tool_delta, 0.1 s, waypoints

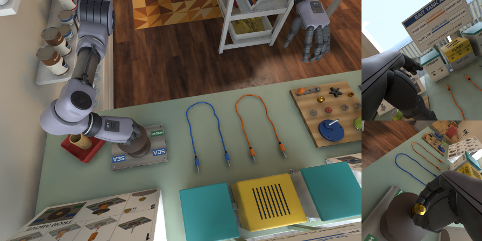R -202 590 225, -2 100 0, 99 2 13, 18, tips 14 33 124, 22 67 125, 5 64 125, -11 40 64, -27 38 58. L 358 473 462, -2 92 -39, -19 38 90, 96, tips 15 12 123, 26 -105 124, 5 -106 125, -16 -106 122, -40 -102 103. Base. Camera 740, -4 91 42, 100 4 0

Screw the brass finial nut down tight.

R501502500499501556485t502513497i499494499m500494498r500500497l500500498 L500500500499500500500 B500500500
